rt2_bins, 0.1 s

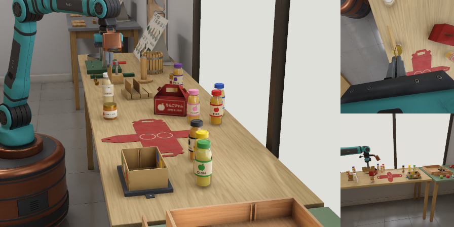R 676 -442 218, 0 0 -100, 95 32 0, 2. Base. Camera 1133 -2387 656, -10 95 -31, 99 11 0

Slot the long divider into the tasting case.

0 127 125 128 129 128 127 255 128 128 128
